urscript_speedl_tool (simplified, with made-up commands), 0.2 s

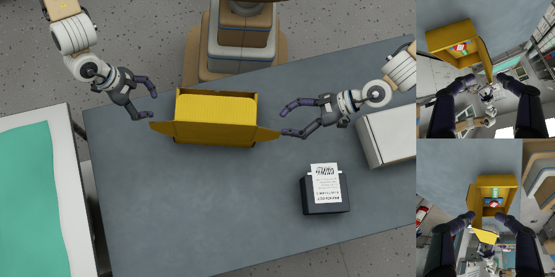R -150 1049 352, 52 84 -11, 15 4 99, 36, tips 0 -28 146, 0 25 146. L 203 1061 305, -83 55 -14, -5 -33 -94, 40, tips 0 29 146, 0 -28 147. Base. Camera 1280, 0 97 24, 100 0 0

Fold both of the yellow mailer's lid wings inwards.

right: speedl(in_tool([0.093, -0.125, -0.002, 0.19, -0.94, 0.17]), a=5)
right: rq_move(175)
right: set_thumb([0.000, 0.000, 0.000])
right: set_index([0.000, 0.000, 0.000])
left: speedl(in_tool([0.048, 0.049, -0.009, 0.16, 0.28, -1.00]), a=5)
left: rq_move(174)
left: set_thumb([0.000, 0.000, 0.000])
left: set_index([0.000, 0.000, 0.000])
set_base([0.000, 0.000, 0.00])
